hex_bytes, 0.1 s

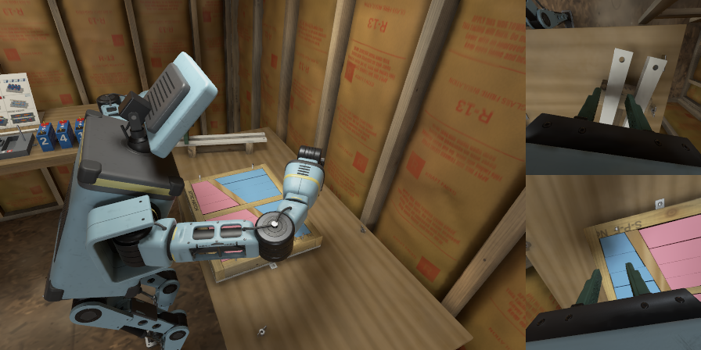R 165 701 771, 0 100 0, -92 0 -40, 44. L -361 755 1318, 0 100 0, -16 0 99, 44. Base. Camera 843, 2 59 81, 100 -4 0

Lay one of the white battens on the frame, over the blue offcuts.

8008008008008008009A97FF8018428008008009AA800800800
